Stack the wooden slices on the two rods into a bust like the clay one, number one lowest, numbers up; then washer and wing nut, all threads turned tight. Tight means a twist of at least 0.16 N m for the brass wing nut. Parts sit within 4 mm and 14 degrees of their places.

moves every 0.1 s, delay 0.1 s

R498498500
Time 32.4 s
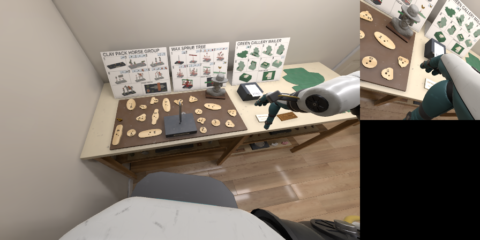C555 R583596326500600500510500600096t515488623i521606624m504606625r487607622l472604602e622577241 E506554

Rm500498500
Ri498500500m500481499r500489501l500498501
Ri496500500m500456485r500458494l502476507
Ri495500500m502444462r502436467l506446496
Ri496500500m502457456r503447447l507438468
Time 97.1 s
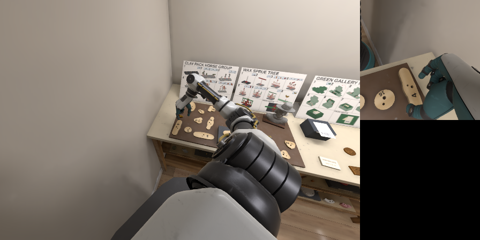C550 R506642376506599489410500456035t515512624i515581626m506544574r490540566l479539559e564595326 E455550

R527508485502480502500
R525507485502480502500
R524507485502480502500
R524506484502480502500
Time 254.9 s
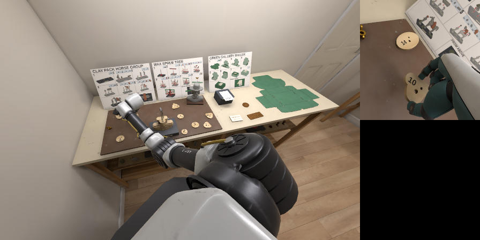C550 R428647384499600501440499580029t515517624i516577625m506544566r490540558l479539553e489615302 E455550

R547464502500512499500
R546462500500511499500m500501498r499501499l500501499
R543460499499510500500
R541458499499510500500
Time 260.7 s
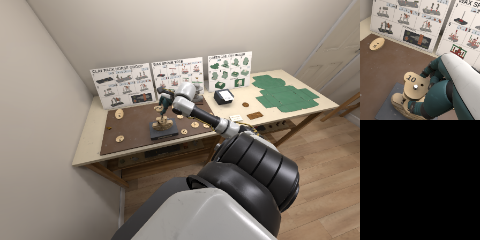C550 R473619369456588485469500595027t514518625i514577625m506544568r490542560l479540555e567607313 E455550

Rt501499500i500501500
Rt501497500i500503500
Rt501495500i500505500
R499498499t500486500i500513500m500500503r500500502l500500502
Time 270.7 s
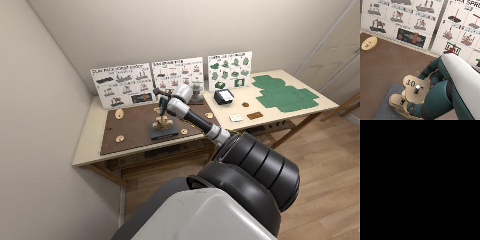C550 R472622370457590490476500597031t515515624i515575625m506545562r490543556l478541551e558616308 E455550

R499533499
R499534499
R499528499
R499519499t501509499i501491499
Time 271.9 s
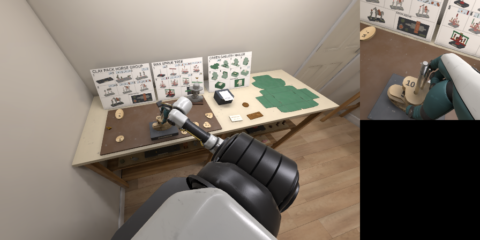C550 R472638370456589489476500597038t515510625i515582626m506544565r490542558l478541552e556622299 E455550

Rm500499507r500498506l501499505
Rm500500505r500500504
Rr500501504l500500502
Rm500500502r500500502l500500502
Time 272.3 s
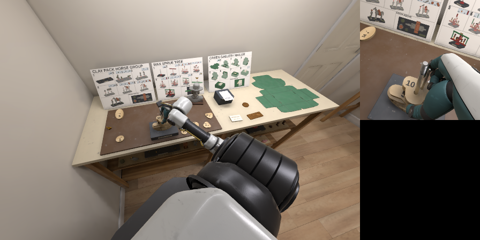C550 R472638370456589489476500597037t515511625i515582626m506543573r490541564l479539557e556622299 E455550

Rr500500502
R503495500t500494500i500506500r500499501l500500502
R510489502r500500501
R518483509501500499500
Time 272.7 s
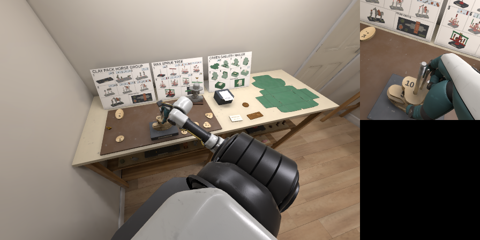C550 R474636370456589489476500597043t515507625i515587626m506543574r490540566l478539559e560619301 E455550

R523479519501501498500
R520481532501504495500
R510485544502507492500
R500494550502510492500
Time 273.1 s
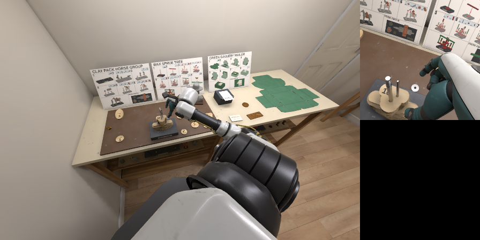C550 R481630382461592493481500598046t515505625i515588626m506543574r490541566l478539559e565609312 E455550

R494505552501513492500
R494515551501516492500
R496523549500518492500
R501528546500518493500
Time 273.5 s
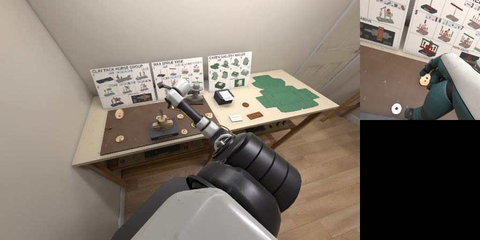C550 R481635403470595500501501600046t515505625i515588626m506543574r490541566l478539559e540616316 E455550

R506530543500518493500
R513531539501518493500
R519531536500517493500
R521529527500514494500
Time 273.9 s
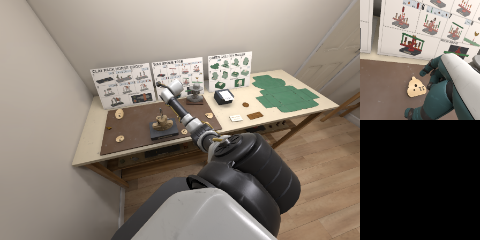C550 R486648420479598504525501597046t515505625i515588626m506543574r490541566l478539559e524613321 E455550

R517525517500509495500
R511518507501505497500
R504508502
hold
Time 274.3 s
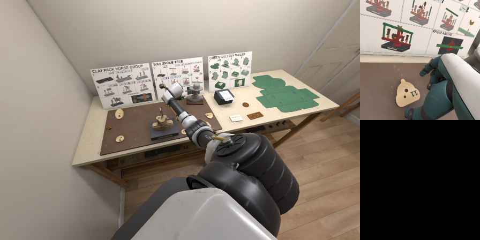C550 R491655426483598506533500594046t515505625i515588626m506543574r490541566l478539559e520610323 E455550

R500499498
hold
R499500498
R495509500t500505500i500495500r500500499
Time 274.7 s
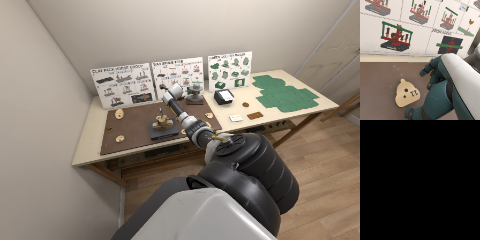C550 R491656426484598506533500594046t515505625i515588626m506543574r490541566l478539559e520610323 E455550

R492518501t500499500i500501500r500499500
R492521501t500504500i500496500r500500499
R496516500500500500500t500498500i500502500r500500501
R499514498
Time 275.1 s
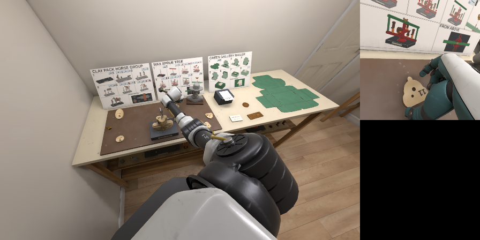C550 R489664426484598506533500594042t515507625i515585626m506543574r490540565l478539559e515609323 E455550

R501510498
R501506498
hold
hold
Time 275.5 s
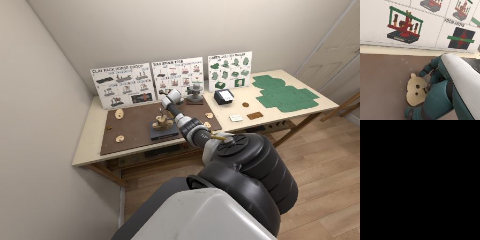C550 R489667427484598506533500594045t515505625i515587626m506543574r490540566l478539559e514608324 E455550

Rt500504500i500496500
hold
Ri500496500
Rt500504500i500496500
Ri500496500
R500500498t500504500i500496500
Rt500499500i500495500
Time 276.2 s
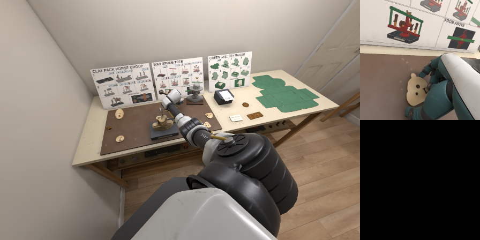C550 R489667427484598506533500594041t515506624i515583626m506543574r490540566l478539559e514608324 E455550

hold
Ri500495500
Ri500495500
Ri500495500
Ri500495500
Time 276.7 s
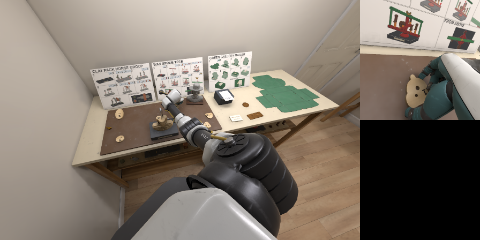C550 R489667427484598506533500594040t515505624i515578626m506543574r490540566l478539559e514608324 E455550

Ri500494500
Rt500502500i500497499
Rt501507500i501493499m500500499r500500498l501500499
Rt501512500i501489498m500500497r500500497l501500497
R500498497t501513500
R500491498t501514499i501488498m500500497r500500497
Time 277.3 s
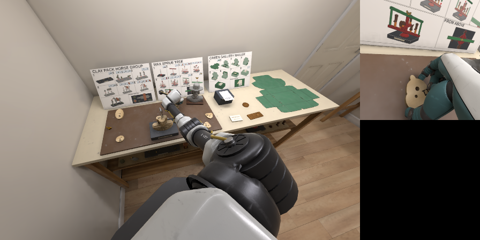C550 R489667427484598506533500594038t515506624i515576625m506543572r490540564l479539558e514608324 E455550

R500483499500499500500m500500497r500500497l501500497
R501478498500493500500m500500497
R501480496500486500500m500500497r500500497
R500485495500482500500m500500497r500500497l500500498
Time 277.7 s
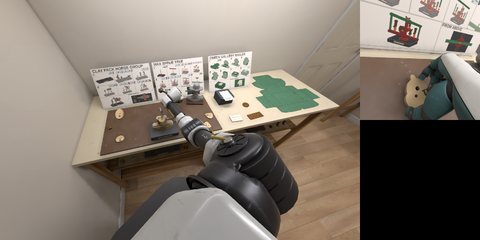C550 R489662426483598505530500595037t515507624i515576625m506543569r491540561l480539555e516609323 E455550

R499491494500480500500
R498494493500480500500t500512500m500500497r499501497l500501498
R499495492500479500500
R499494491500479500500
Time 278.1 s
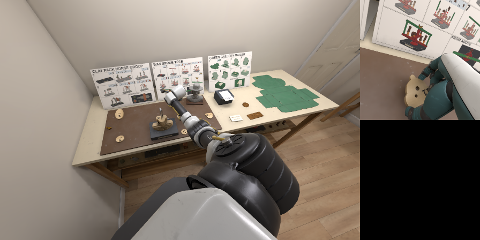C550 R488659424483599500501500600038t515507624i515576625m506543565r490540558l479540552e525611323 E455550

R499493489500480500500t500513500m500501498r500501499l500501499
R498490487500480501500
R498488485500480501500
R498484481500479500500m500501500r500501499l500501499
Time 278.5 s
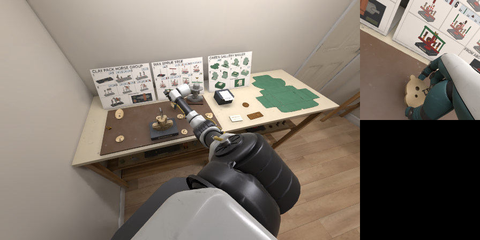C550 R488656420484599496473500596038t515507624i515576625m506544563r490541557l479541551e532611323 E455550

R498481478499480500500
R498481480499483500500
R498484484500488500500
R498490490500493500500
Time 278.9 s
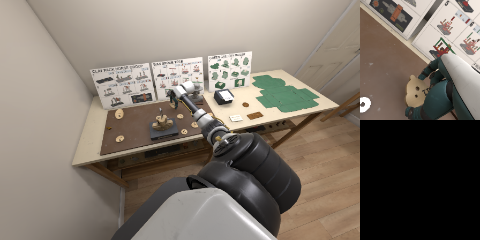C550 R487650412486599492449500586038t514507624i515576625m506545563r490542556l478542550e540610323 E455550

R499495495
hold
hold
hold
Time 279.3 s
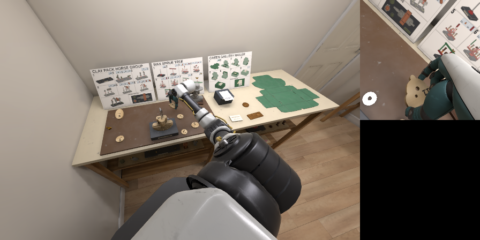C550 R487649411486599491446500584038t514507624i515576625m506545563r490542556l478542550e541609323 E455550

hold
hold
R501497498
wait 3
R500498499
B499498503
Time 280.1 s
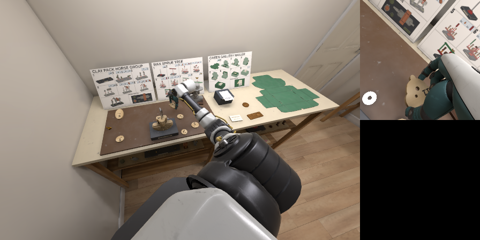C550 R487648411486599491446500584038t514507624i515576625m506545563r490542556l478542550e542609323 E455550

B497493509
B495488517
B493484523
B490479529
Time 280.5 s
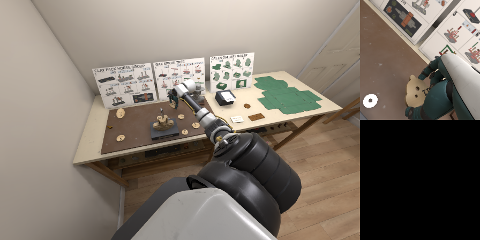C550 R488648411486599491446500584038t514507624i515576625m506545563r490542556l478542550e543609324 E455550

B488475535
B487471541
R500498498 B486468546
B485465549
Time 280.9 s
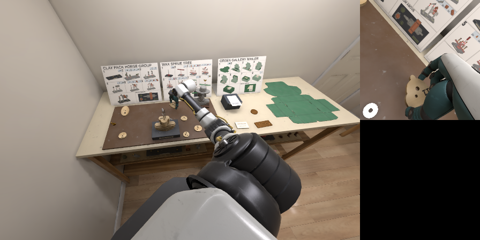C550 R487648411486599491446500584038t514507624i515576625m506545563r490542556l478542550e542609325 E455550

B485463552
B484461555
B483460556
B483459557
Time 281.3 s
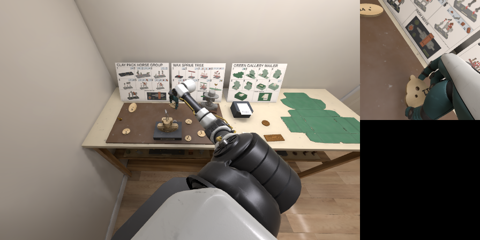C550 R487648411486599491446500584038t514507624i515576625m506545563r490542556l478542550e542609325 E455550

B483460556
B483461555
B484462554
B485463551
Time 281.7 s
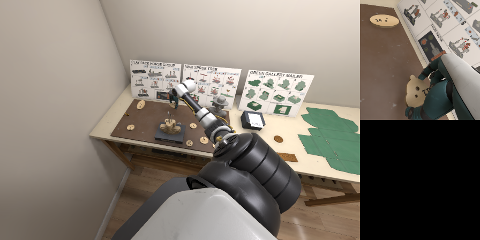C550 R487648411486599491446500584038t514507624i515576625m506545563r490542556l478542550e542609325 E455550

B486467547
B487470543
B488473538
B490477532
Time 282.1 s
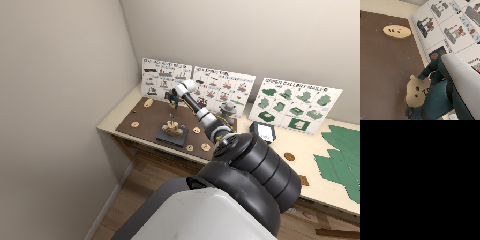C550 R487648411486599491446500584038t514507624i515576625m506545563r490542556l478542550e541609322 E455550

B492482526
B494486520
B496491513
hold
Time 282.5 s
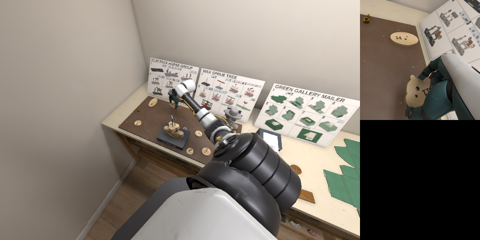C550 R487648410486599491446500584038t514507624i515576625m506545563r490542556l478542550e541609322 E455550

hold
hold
hold
hold
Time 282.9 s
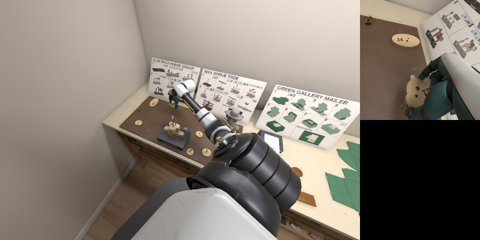C550 R487648411486599491446500584038t514507624i515576625m506545563r490542556l478542550e542609323 E455550

R500492493500495500500
R498485485500490500500
R497477477500486500500
R497473473500483500500
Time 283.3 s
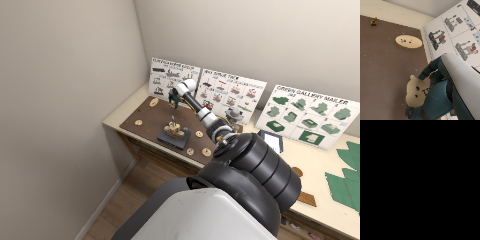C550 R486645407487599490439500579038t514507624i515576625m506545563r490542556l478542550e546608323 E455550

R496471472500481500500
R496471473500481500500
R497472474499481500500
R497473475499480500500
